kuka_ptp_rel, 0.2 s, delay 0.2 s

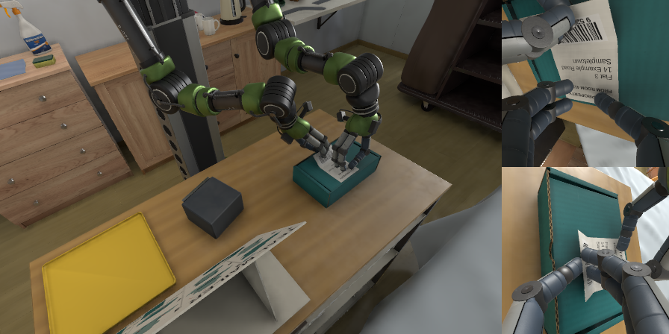R joints -17 13 92 25 -100 13, 603 15 912, 60 41 -69, 79 -15 59, 0, tips 0 -9 146, 12 4 147, -12 7 148. L joints -16 33 66 -14 -84 -92, 684 15 908, 7 -48 -88, 39 82 -41, 23, tips 0 19 144, 12 -22 147, -12 -22 147. Torso joints 669. Base. Camera 867 -493 1430, -52 46 -72, 71 70 -8

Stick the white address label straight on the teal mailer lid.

R: PTP_REL {A1 0.09, A2 0.30, A3 -0.18, A4 0.02, A5 -0.16, A6 -0.02}
R: SET_thumb({thumb_x 0.0, thumb_y -5.4, thumb_z 2.4})
R: SET_index({index_x 0.0, index_y 5.1, index_z 2.5})
R: SET_middle({middle_x 0.0, middle_y 6.1, middle_z 2.6})
L: PTP_REL {A1 0.02, A2 0.04, A3 -0.12, A4 0.01, A5 0.08, A6 0.00}
L: GRIP(36.1)
L: SET_thumb({thumb_x 0.0, thumb_y 3.1, thumb_z 0.3})
